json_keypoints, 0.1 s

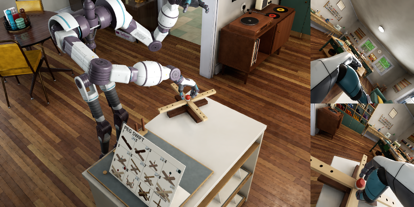R 691 187 119, 3 -2 -100, 45 89 -1, 44, tips 22 26 153, 33 90 154, 9 90 154. L 518 488 561, 68 -72 -12, -73 -68 -2, 119, tips 21 13 152, 30 -130 154, 6 -130 154. Base. Camera 1613 -1044 1329, -54 55 -64, 74 67 -6
{"right": {"points": [687.5, 190.1, 238.8, 676.7, 158.7, 119.1, 705.7, 215.7, 118.6], "thumb": [21.6, 25.7, 153.5], "index": [33.4, 89.9, 154.3], "middle": [9.3, 90.4, 154.1]}, "left": {"points": [436.6, 575.1, 575.8, 467.6, 440.9, 559.6, 569.0, 535.9, 563.0], "thumb": [21.4, 13.5, 151.9], "index": [29.9, -129.6, 153.6], "middle": [5.8, -130.1, 154.5]}, "base": [0.0, 0.0, 0.000]}

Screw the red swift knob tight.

{"right": {"points": [690.1, 188.3, 238.5, 684.5, 156.3, 118.6, 701.2, 218.3, 118.5], "thumb": [21.7, 25.8, 153.5], "index": [33.2, 90.2, 154.1], "middle": [9.3, 90.3, 154.1]}, "left": {"points": [436.7, 574.8, 576.2, 467.7, 440.6, 559.9, 569.1, 535.6, 563.4]}, "base": [0.0, -0.1, 0.000]}
